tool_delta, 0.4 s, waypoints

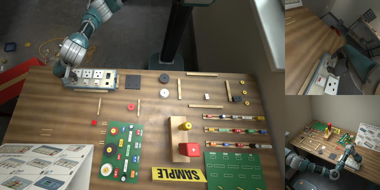R -356 593 289, -1 100 1, -100 -1 4, 17, tips 16 24 124, 16 69 125, 6 44 66, -10 41 58, -22 41 53. Base. Camera 667, 0 95 33, 100 -1 0

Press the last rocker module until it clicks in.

R499514513501501500499t499501500i499500500m500500506r500499505l500500504 B500500500
